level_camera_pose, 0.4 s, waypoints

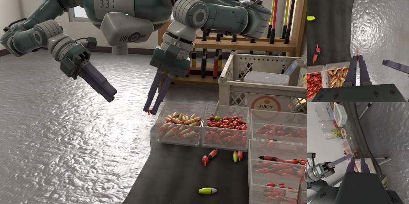R -106 250 718, 71 58 -40, -33 78 54, 18. L -7 270 676, -37 93 1, -93 -37 8, 7. Camera 665, 0 35 94, 100 1 0
R473563430571558460467578554018 L498568419463593501407463508007

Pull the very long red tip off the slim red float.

R475562429575553460465583544018 L492564431469590530426457552000
